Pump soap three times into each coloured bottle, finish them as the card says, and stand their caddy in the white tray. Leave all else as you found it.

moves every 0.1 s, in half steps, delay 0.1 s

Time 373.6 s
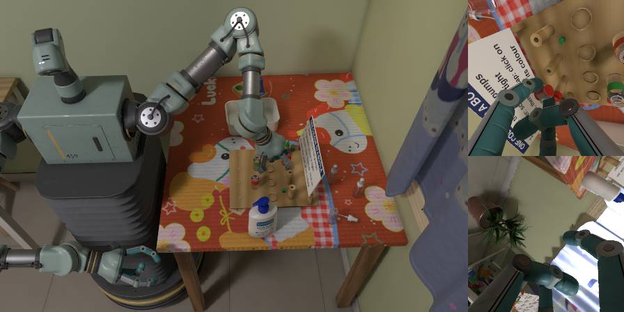C551 R441761358591541500541409500048t500529603i529517647m470516647e320716357 L540742442546588510414547482024t500471602i515495651m484496651e507652496

B504492535
B506489548
L496496501 B507486559
B508484566
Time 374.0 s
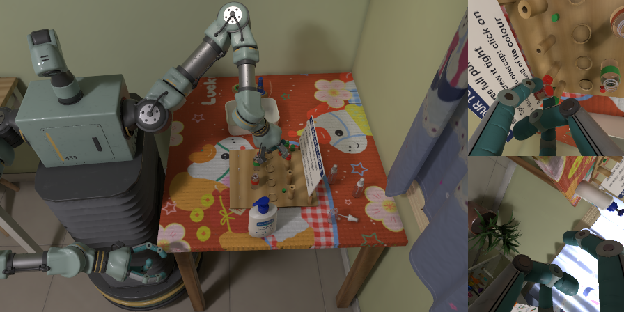C551 R447761362591541509540409504048t500529603i529517647m470516647e326716349 L538742455545588514416547474024t500471602i515495651m484496651e500652506

B509483571
B509483573
B509483572
B508484567
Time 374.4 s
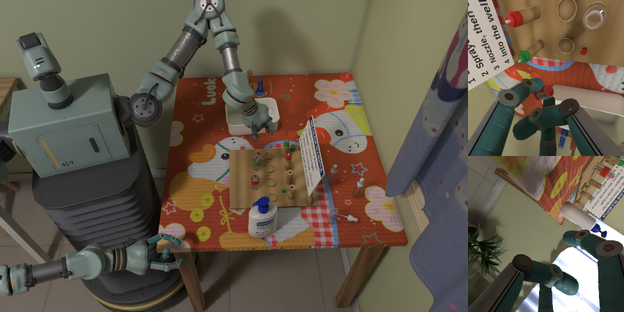C551 R459761373586540530538409514048t500529603i529517647m470516647e348716331 L526742485541588524424547455024t500471602i515495651m484496651e475652527

B507486560
B506489550
B504491537
B502494523
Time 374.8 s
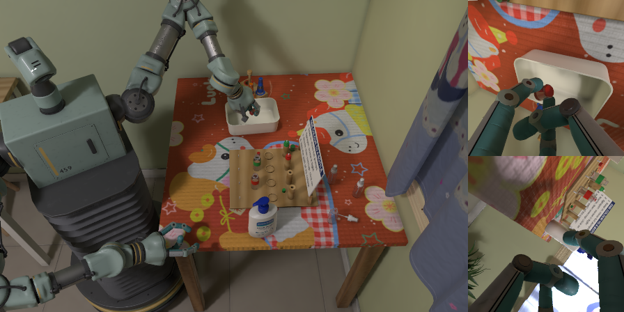C551 R467761383580541544535409520048t500529603i529517647m470516647e362716324 L513742505536588531433547442024t500471602i515495651m484496651e457653537

B501498510
B501499510
B502497521
B503495536
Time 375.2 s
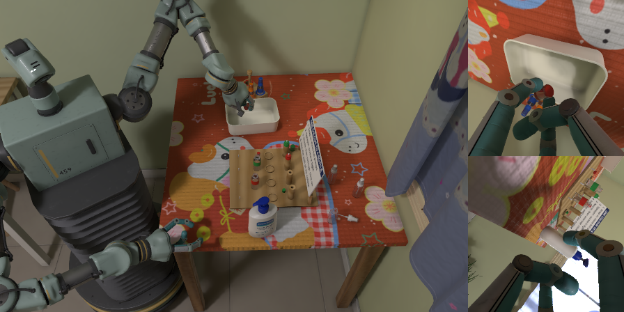C551 R469762387578541548534409522048t500529603i529517647m470516647e367716322 L510742510534588532436547440024t500471602i515495651m484496651e452653540

B505493549
B506491560
B506490568
B506490572
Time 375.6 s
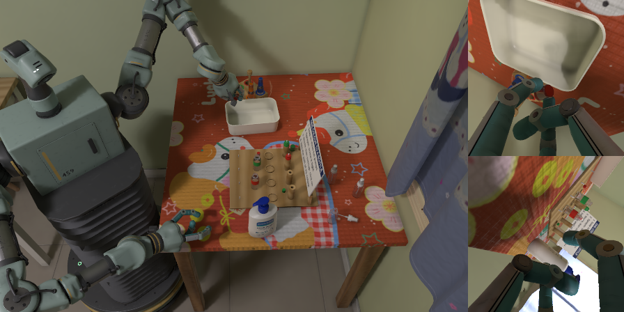C551 R474761396571541557531409526048t500529603i529517647m470516647e380716320 L498742524530588537444547432024t500471602i515495651m484496651e439652546

B507490573
B507490572
B506490567
B505492559
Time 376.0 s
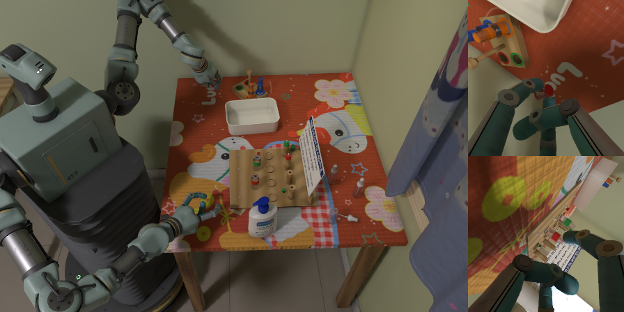C551 R480761414557541571525409532048t500529603i529517647m470516647e405716319 L476742545521588542460547421024t500471602i515495651m484496651e413652553

B504493548
B503495536
B502497522
hold
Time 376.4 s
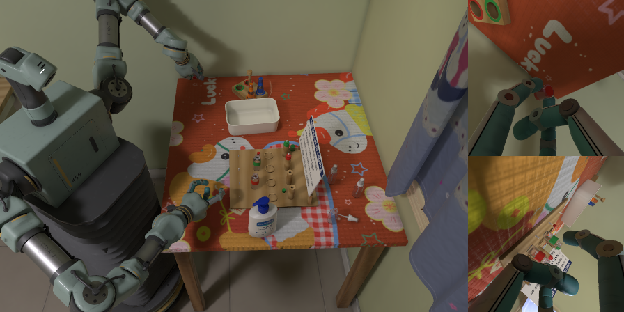C551 R481761427546541579520409535048t500529603i529517647m470516647e421716322 L458742555515588545473547416024t500471602i515495651m484496651e395653554

hold
hold
hold
hold
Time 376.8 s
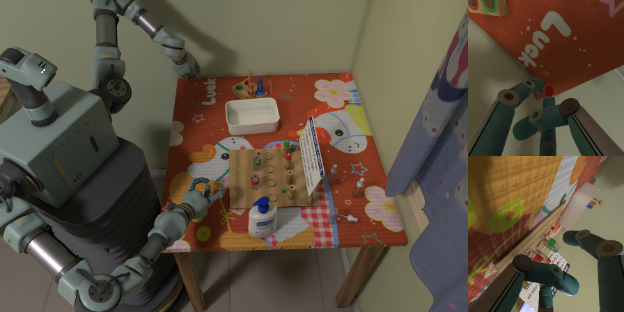C551 R481762429545541580519409536048t500529603i529517647m470516647e423716323 L456742556514588545474547416024t500471602i515495651m484496651e393653554

hold
hold
L509500481491502505500
L520506456483504512500
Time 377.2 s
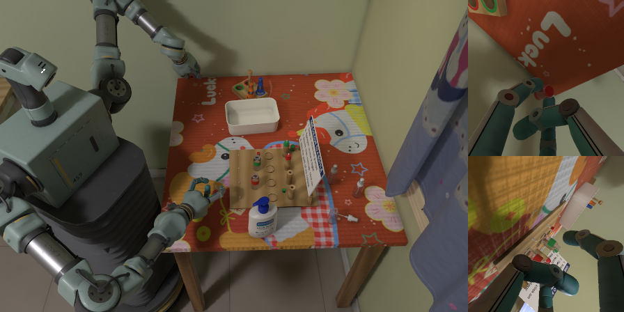C551 R481761429545541580519409536048t500529603i529517647m470516647e423716322 L456742556514588545474547416024t500471602i515495651m484496651e394653554

L539512423467506521500
L553518398456508526500e594536520
L563522378445510531500e609554523
L569524368441510533500e620572522
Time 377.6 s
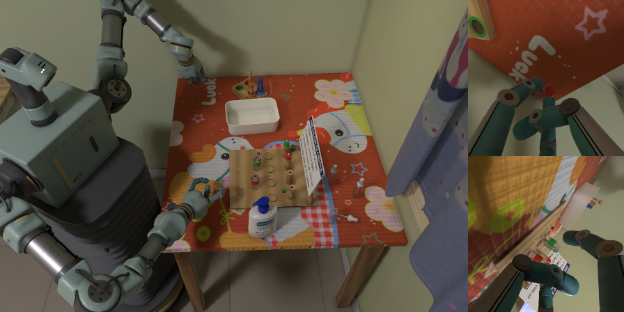C551 R481762429545541580520409536048t500529603i529517647m470516647e423716322 L463745543504596527466526410024t500471602i515495651m484496651e407657557

L570524364437512534500e626584516
L571526361436512532500
L570526360434512530500
L571528361435512528500
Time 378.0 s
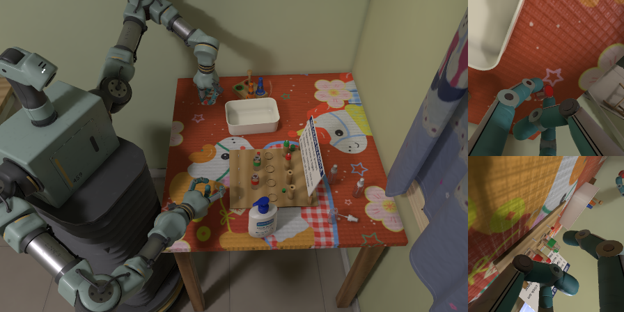C551 R481761429545541580519409536048t500529603i529517647m470516647e423716322 L473749522488599495459491409024t500471602i515495651m484496651e423668559

L569528362435510526500
L569528362435510526500
L569530362438508523500
L569532362442508522500
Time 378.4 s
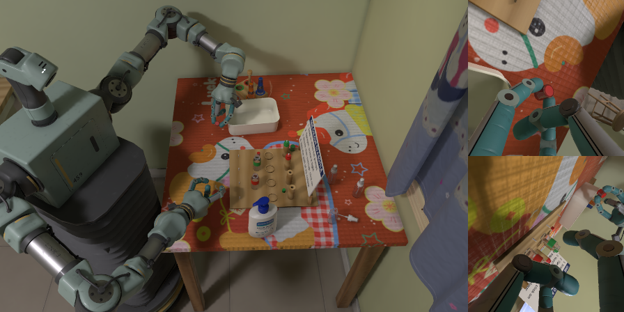C551 R481761429545541580519409536048t500529603i529517647m470516647e423716322 L487755495468584457459447426024t500471602i515495651m484496651e449690554

L564538372443506519500
L555540385445504519500
L540540419456502513500
L523534451469502509500
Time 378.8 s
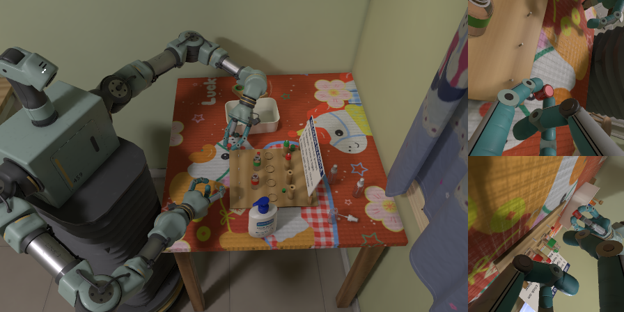C551 R481762429545541580520409536048t500529603i529517647m470516647e423716322 L497760475458564436464423447024t500471602i515495651m484496651e461704545

L508522479
hold
hold
hold
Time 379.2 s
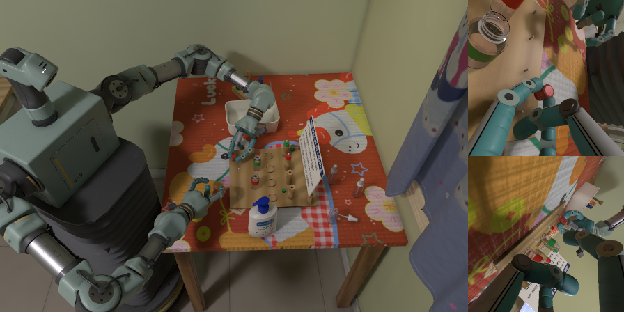C551 R481761429545541580519409536048t500529603i529517647m470516647e423716322 L500765468455553428467415458024t500471602i515495651m484496651e465711540

hold
L498506499
L498514499
L497522497498500501500
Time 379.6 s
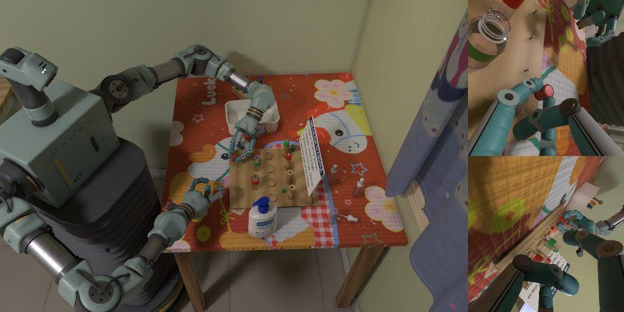C551 R481761429545541580519409536048t500529603i529517647m470516647e423716322 L500765468455553428467416458024t500471602i515495651m484496651e465711540

L497522497
L495516497
hold
hold
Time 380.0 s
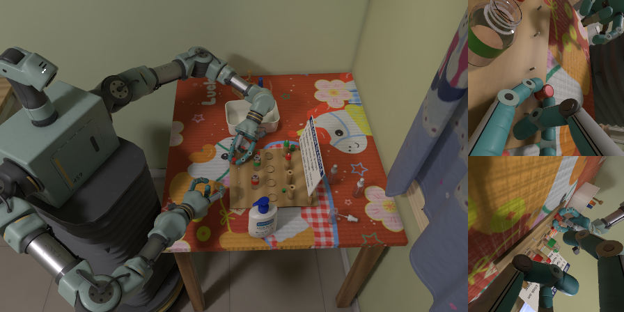C551 R481762429545541580519409536048t500529603i529517647m470516647e423716322 L500769468455552428467415459024t500471602i515495651m484496651e466714539

hold
Li508495500m493496500
Li507495499m493494499
Li506494499
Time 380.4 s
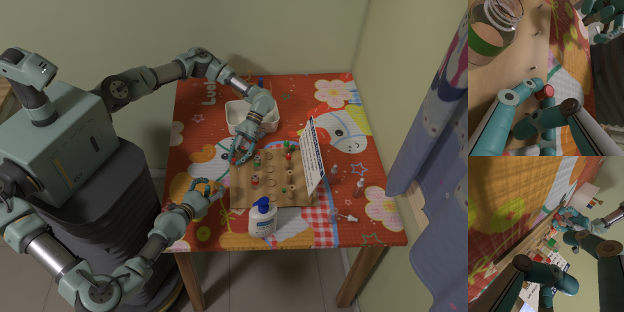C551 R481761429545541580519409536048t500529603i529517647m470516647e423716322 L500769468455553428467415459027t500471602i517495651m482495651e466714539

Li506494499m494494499
Li503497500m494492499
Li501499500m494491499
Lm496491500
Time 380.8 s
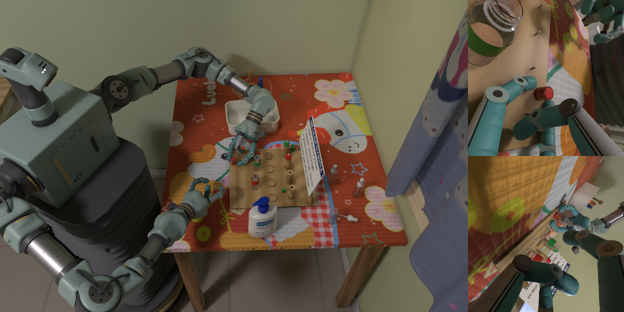C551 R481761429545541580519409536048t500529603i529517647m470516647e423716322 L500769468455552428467415459036t500471602i522490650m477491649e466714539

Lm498491502
Lm505495502
Lm511498501
L498500501m511498501
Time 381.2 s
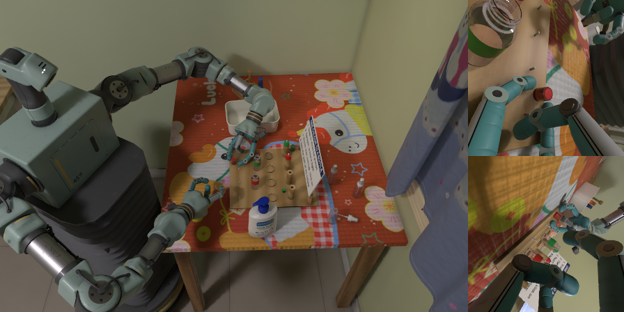C551 R481761429545541580519409536048t500529603i529517647m470516647e423716322 L500769468455552428467415459037t500471602i522489650m476489649e466714539

Lm511498501
Lm507498501
Lm501497501
Lm494496501
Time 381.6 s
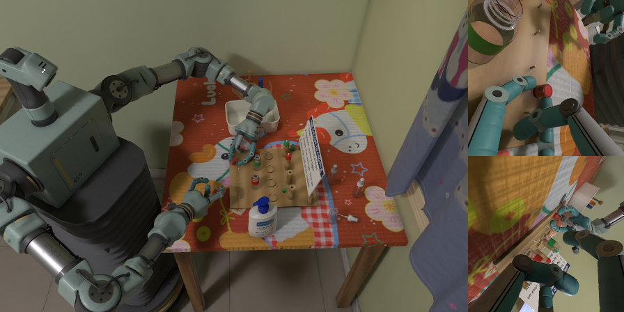C551 R481761429545541580519409536048t500529603i529517647m470516647e423716322 L500769468455553428467415459031t500471602i522490650m485492650e466714539

Lm491496500
Lm491498499
Lm491499499
Lm489499499
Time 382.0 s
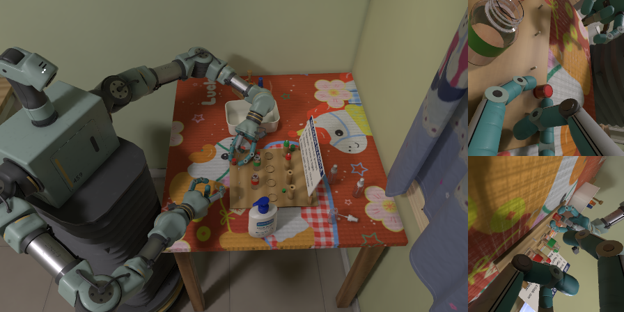C551 R481761428545541580519409536048t500529603i529517647m470516647e423716322 L500769468455553428467415459033t500471602i522490650m481492649e466714539

Lm489497501
R500492500504504507500 L498482499i500500501m496497502
R504484499509510516500 L498460499m505498502
R514466498518520532500 L498436499i500500499m509498501
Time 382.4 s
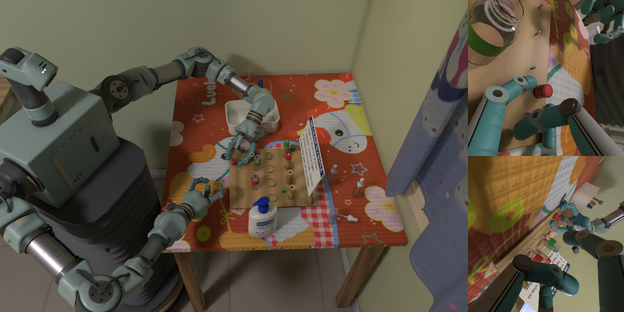C551 R481761429545541580520409535048t500529603i529517647m470516647e423716322 L500769468455553428467415459040t500471602i522490650m471490649e466713539

R520450496527528546500 L498422499i500498498m506499499
R520454496525526542500 L498432499501500498500i502497498m502499497
R512470498516516526500 Li501497498m499498498
L498482499i501498498m499499498
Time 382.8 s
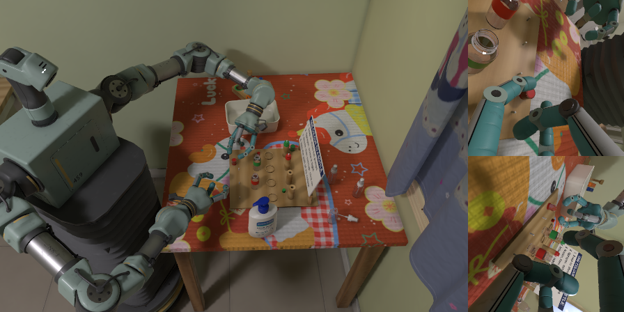C551 R485755428546541579546413518048t500529603i529517647m470516647e423713322 L500757468455553428466416458036t500471602i523488649m478488648e465708541

Lm499499499
hold
R498498501 L498494499
R512498505499498496500 L499482490503500497500
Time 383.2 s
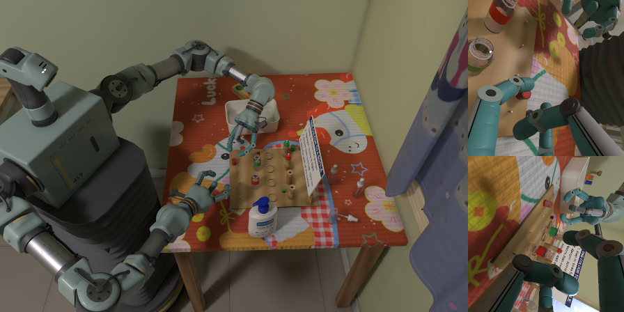C551 R485754428547541579549414516048t500529603i529517647m470516647e424713322 L500756468456554428466416458038t500471602i523487647m477487647e465708541

R530498510495496491500 L504462478508502491500
R546498515492492488500 L510434457514504485500
R557500516491490484500 L514410437519504480500
R562500517490490482500 L521398416526506475500
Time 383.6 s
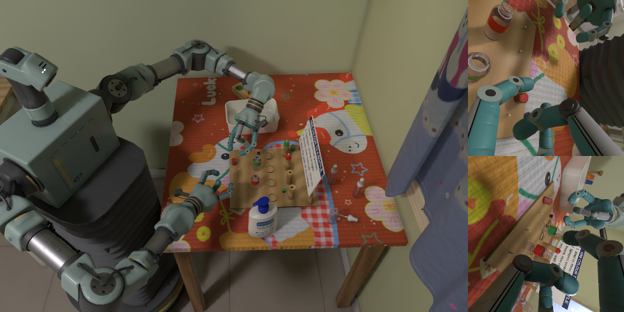C551 R490754430546541579545413519048t500529603i529517647m470516647e427710326 L501751465457558431463419455038t500471602i523487647m477487647e466707541

R563500516490490482500 L524398401531508470500
R562500519490492482500 L531418382536510466500
R562500519488492483500 L535442368539510463500
R562500519488492483500 L536468357540510465500
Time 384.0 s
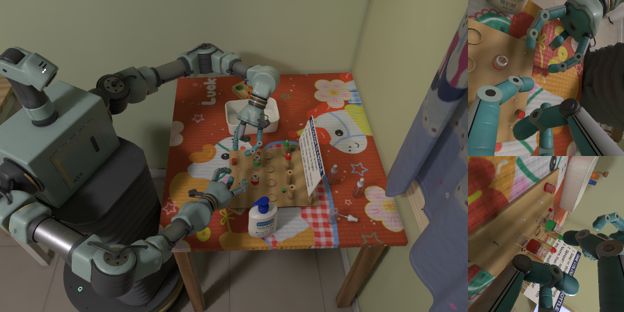C551 R501755433546540579535410526048t500529603i529517647m470516647e434701335 L506736450465575444448434445038t500471602i523487647m477487647e476705530

R562498517489490485500 L537480355538510468500
R555498517491490484500 L537482355536510468500
R546496515493492485500 L538474357536512468500
R528498510495496491500 L533448367537512470500
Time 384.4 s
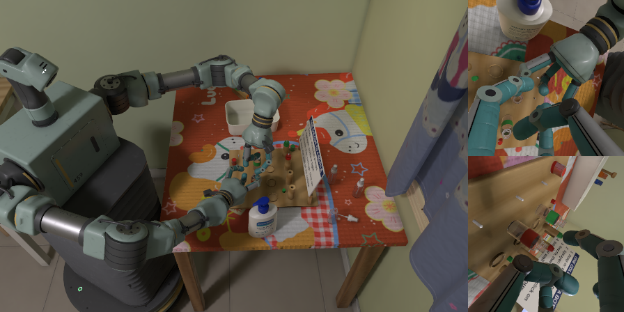C551 R513755436545541580523409534048t500529603i529517647m470516647e441695350 L514732423479592467433462436038t500471602i523487647m477487647e493696497

L529420381537512472500
L524400399536510473500
R498496499 L519398417532510476500
L512426442525508480500
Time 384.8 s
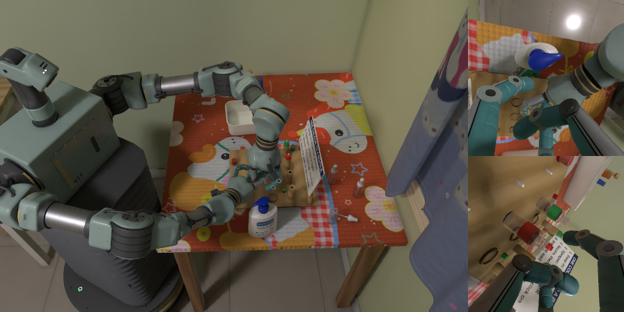C551 R516755437545541580520409535048t500529603i529517647m470516647e441694353 L520722406491599487425484435038t500471602i523487647m477487647e496682475

L507462462517506487500
L503490482510504493500
hold
hold
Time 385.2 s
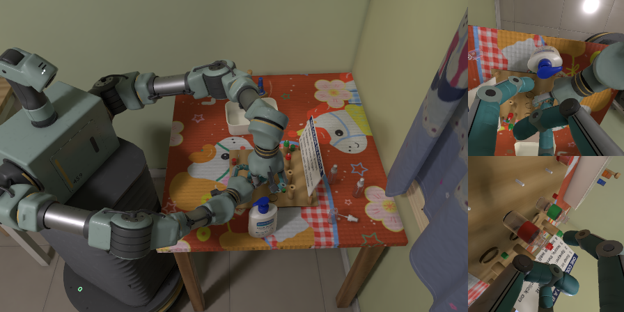C551 R516755437545541580520409535048t500529603i529517647m470516647e442694353 L522713398500600500422500438038t500471602i523487647m477487647e492670460

hold
hold
R496496499
hold
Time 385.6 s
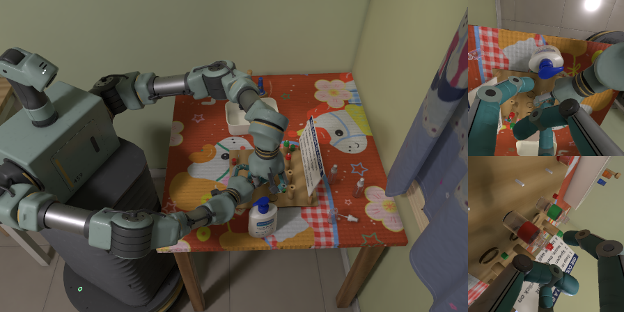C551 R516755437545541579520409536048t500529603i529517647m470516647e442694353 L522713398500600500422500438038t500471602i523487647m477487647e492670460

L496498499
L495500497
hold
hold
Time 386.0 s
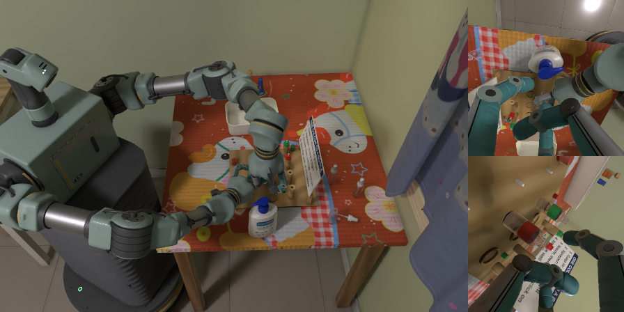C551 R516755437545541579520409535048t500529603i529517647m470516647e442694353 L522714398500600500422500438038t500471602i523487647m477487647e492670460

hold
hold
hold
R496518501 Lt500508520i496502500m504502500
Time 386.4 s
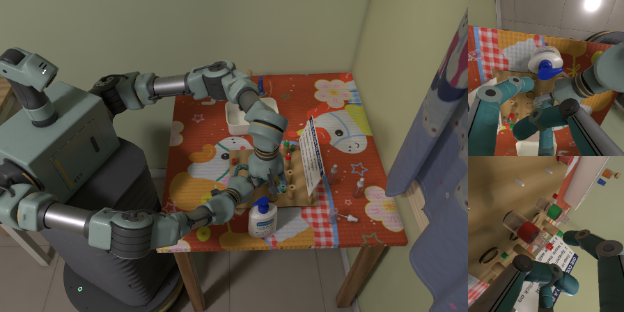C551 R516755437545541579520409535048t500529603i529517647m470516647e442694353 L522714398500600500422500438038t500471602i523487647m477487647e492670460

R497538503 Lt500533544i495503499m506503499
R497558503 Lt500532541i495503500
R497562503 Li495503500m505503500
R496556501 Li496502500m504502500
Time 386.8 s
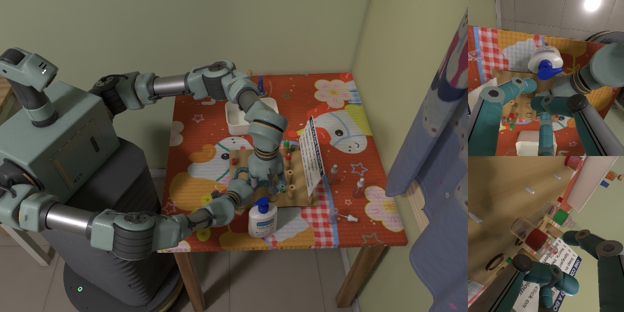C551 R516761438545541580520409535048t500529603i529517647m470516647e442699354 L522714398500600500422500438016t500495640i519489647m481489647e492670460

R496542499 Li495503500m504502500
R496524499 Li495503500m505503500
R496510499 Li495503500
Li495503500m504503500
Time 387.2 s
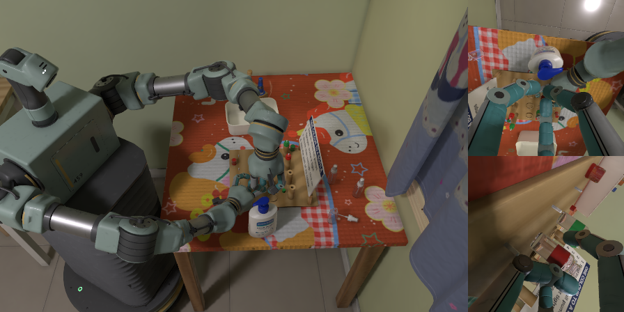C551 R516769438545541580520409535048t500529603i529517647m470516647e442706356 L522714398500600500422500438008t500504647i514492647m486492647e492670460

Li495503500m505503500
Li495503500m505503500
Li494503500m505503500
Li494503499m506503499
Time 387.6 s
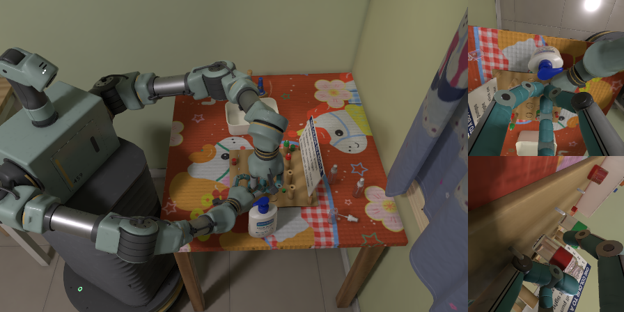C551 R516770438545541579520409535048t500529603i529517647m470516647e441707356 L522714398500600500422500438001t500505647i509495648m490495648e492670460

Ri486492500m515492500 Lt500497498i495503497m505502497
Ri488494502m512494502 Lt500495497i493504495m507503496
Ri488493502m513493502 Li494504496m506503496
Ri487493499m513493499 Lt500495498
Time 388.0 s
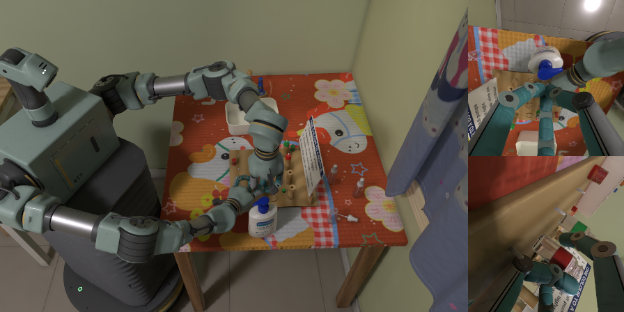C551 R516770438545541579520409535036t500529603i522512648m478512648e441707356 L522714398500600500422500438000t500505647i508496648m492495647e492670460

Ri485492498m516491497
Ri483491497m519491495
Ri482492495m519492494 Li494504497
Ri481493494m518494494 Lt500496498i494503497m505503497
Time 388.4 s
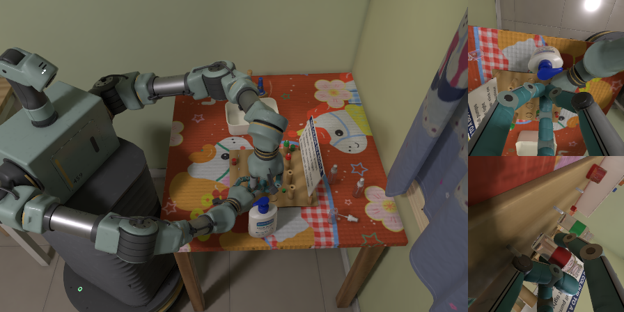C551 R516769438545540580520409535030t500529603i520509652m482508651e441706356 L522714398500600500422500438000t500505647i508495647m492495647e492670460

R496502501500500500500
hold
Lt500497498i495503497
hold
